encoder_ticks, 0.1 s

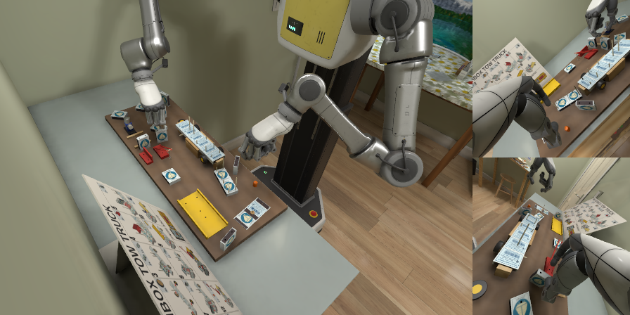R joints 76 63 -103 111 101 -19 -29, 576 -181 942, 1 4 -100, 23 97 4, 14, tips 16 28 122, 18 70 123, 7 47 80, -11 43 71. L joints 11 34 -43 144 7 -98 47, 442 156 985, 0 0 -100, -98 20 0, 22, tips 15 -24 122, 17 -78 123, 7 -47 80, -10 -43 71. Torso joints 845. Base. Camera 879 525 1535, -49 -51 -70, -77 64 7
2915,2761,875,3306,3200,1835,1715,14,16,28,122,18,70,123,7,47,80,-11,43,71,2172,2430,1557,3682,2123,939,2586,22,15,-24,122,17,-78,123,7,-47,80,-10,-43,71,845,0,0,2048

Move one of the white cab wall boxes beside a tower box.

2909,2756,876,3300,3199,1838,1712,11,16,32,121,18,68,123,7,47,79,-11,43,70,2172,2430,1557,3682,2123,938,2586,22,16,-24,122,17,-77,123,7,-47,79,-11,-43,71,845,0,0,2048
